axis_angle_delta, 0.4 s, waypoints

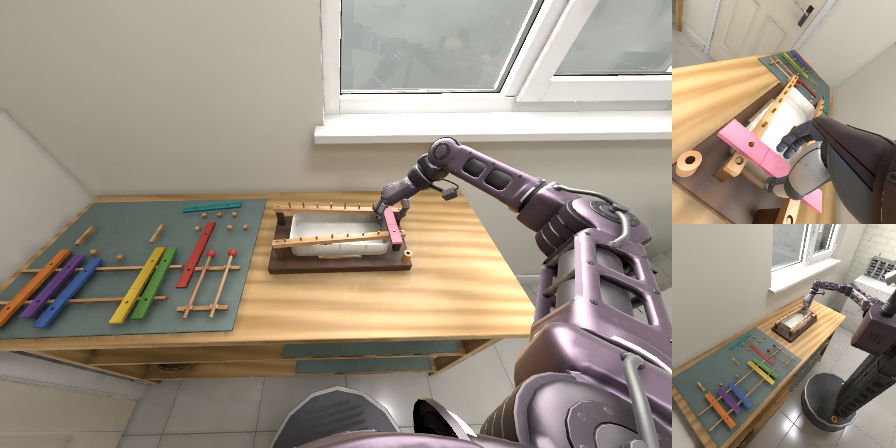R 509 -259 116, 0 -1 -100, 18 98 -1, 33, tips 13 17 105, 20 62 105, 5 62 105, -9 34 54, -18 33 48. Base. Head -13 47. Camera 129 -21 549, 66 -15 -73, -22 -97 0

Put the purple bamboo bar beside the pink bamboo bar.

position: -0.2 5.1 2.9; thumb: 0.0 0.0 0.0; index: 0.0 0.1 0.0; middle: 0.1 0.0 0.0; ring: 0.0 0.0 0.1; little: 0.0 0.0 0.1
base: 0.0 -0.1 0.0
head: 0.1 0.0
